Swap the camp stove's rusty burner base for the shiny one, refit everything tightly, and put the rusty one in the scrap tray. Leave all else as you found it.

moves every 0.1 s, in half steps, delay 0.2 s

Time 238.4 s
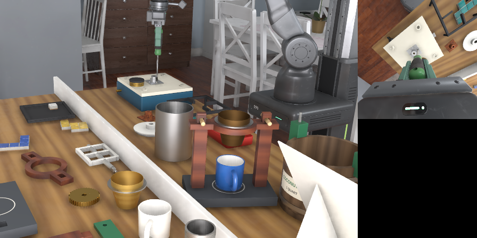C520 R479601724500600500509500400033e556497699

R498498500500384498500
R500498500500384500500
R500498498500382500500
R500496498500382500500
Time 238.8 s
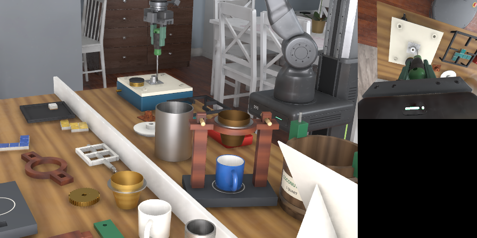C520 R478601724500600500582500443033e556497699

R501498496500392500500
R502506498500432502500
R504514499
R504510499
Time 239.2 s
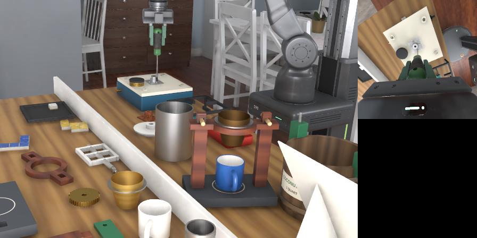C520 R478601724500600500598500520033e555498699

hold
hold
R500504498500548498500
R504504499500596500500
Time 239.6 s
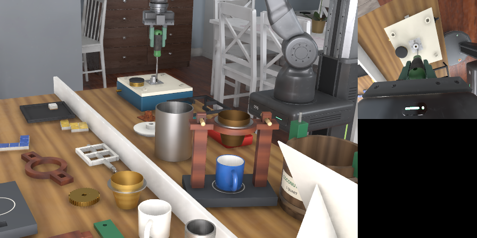C520 R478602724499600500597501524033e555498699

R504504501500616500500
R504504501500618500500
R504504499500620500500
R504504499500620500500
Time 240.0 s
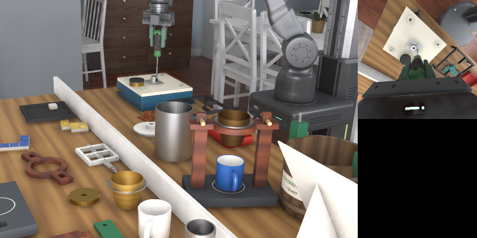C520 R478602724499600500591500459033e555498699

R504504499500618500500
R504504499500618500500
R504504499500620500500
R502504498500620500500
